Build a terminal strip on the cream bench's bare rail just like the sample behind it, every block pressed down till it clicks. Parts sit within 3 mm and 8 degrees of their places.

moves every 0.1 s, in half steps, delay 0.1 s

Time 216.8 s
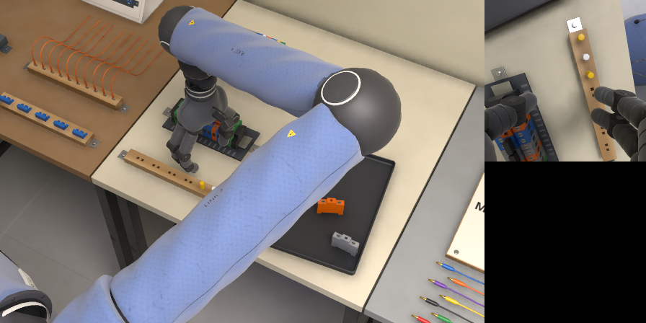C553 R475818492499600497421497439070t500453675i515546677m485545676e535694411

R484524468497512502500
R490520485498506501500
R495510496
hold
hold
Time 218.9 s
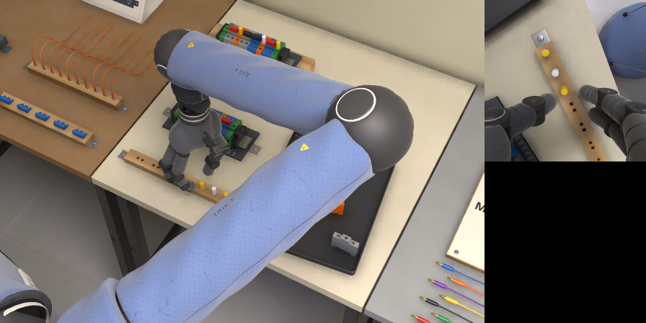C553 R472823483497600496415496448035t500477677i515527679m485542678e539698409

Ri500495500
Ri500495499
hold
R497504499
R497512499i500499500
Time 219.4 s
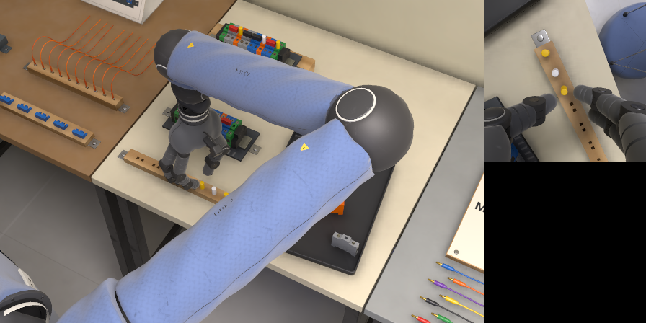C553 R472823483497600496415496448031t500477677i515519678m485542678e539698409

R497518499
R497518499e500510504
R497516499
R496512500
R496508500
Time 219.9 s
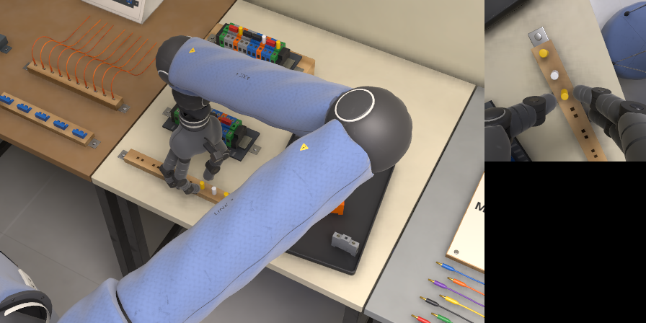C553 R472828483497600496415496448031t500477677i515519678m485542678e539700410

R497504499
hold
hold
hold
Rt500504501i500495499
hold
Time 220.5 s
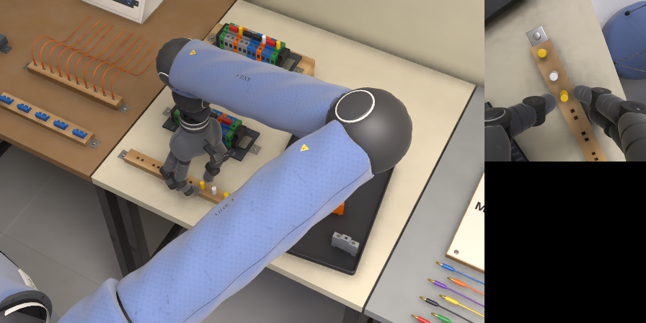C553 R472829483497600496415496448031t500477677i515519678m485542678e539702410

Rt500504501i500495499
Rt500506500i500495499
Rt500507499i500495499
Ri500495499
R497500499t500508498i500495499
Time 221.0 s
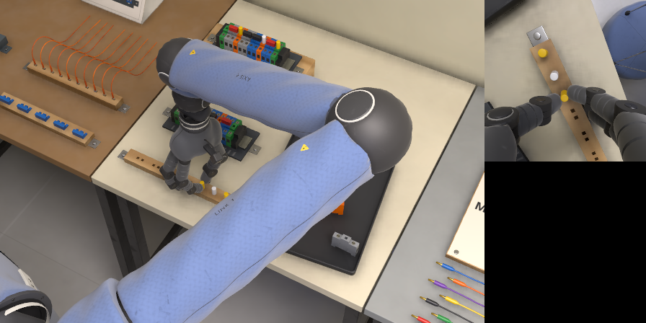C553 R472829483497600496415496448019t500485677i515511677m485542678e539701410

Rt500508497i500494498
Rt500509497i500493498
Rt500509496i500493497
hold
hold
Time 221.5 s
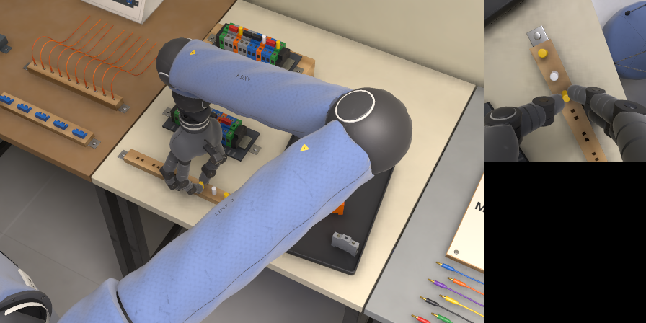C553 R472829483497600496415496448016t500489677i515512677m485542678e539702411

R497494499t500506497
R497490499
R496480500
R497474502
R497472509
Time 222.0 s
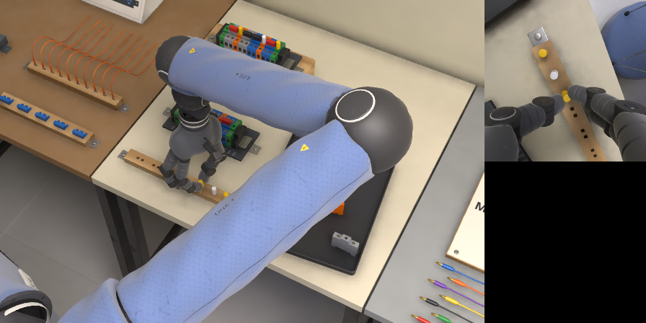C553 R472827483497600496415496448016t500489676i515512677m485542678e539701410

R496470519
R495454544498500501500
R492440569
R491444589497500499500e449462547
R488458600497500499500e426448562
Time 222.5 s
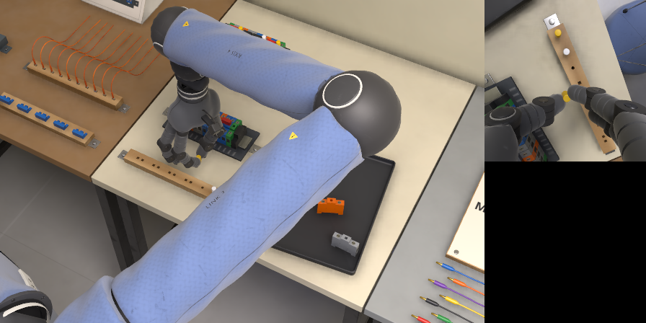C553 R471816494497600495415495448016t500489676i515512677m485542678e535695413

R489474609498500501500e423462569
R489488612498502501500e431492573
R492498605e441514574
R492502598500500500500e445518566
R493506574
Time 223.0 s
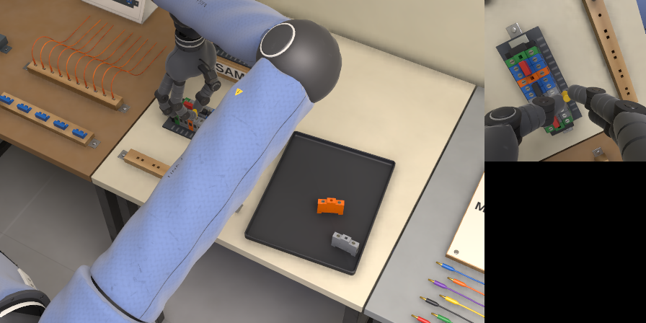C553 R469812522496600492415492449016t500489676i515512677m485542678e516689431

R493510545
R496514519502500499500
R498518504
R500512500
hold
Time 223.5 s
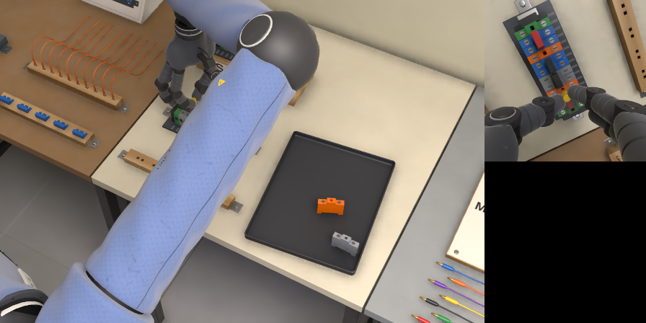C553 R468815531496600492415492448016t500489676i515512677m485542678e509692439

hold
hold
R497502502494500499500
R498504504492500498500
R496506505492500498500
R496506500
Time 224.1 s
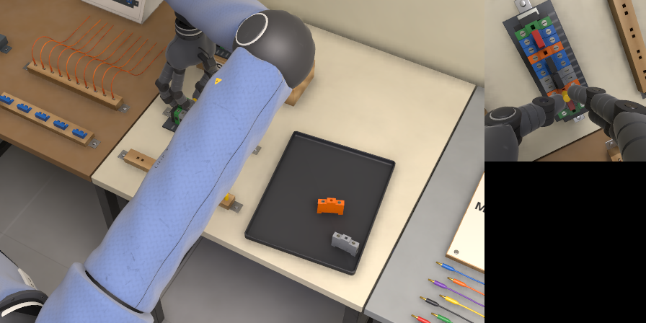C553 R468816531496599489415491448016t500489676i515512677m485542678e507693442

R497506499
R497504499
R497504499
R497506499
hold
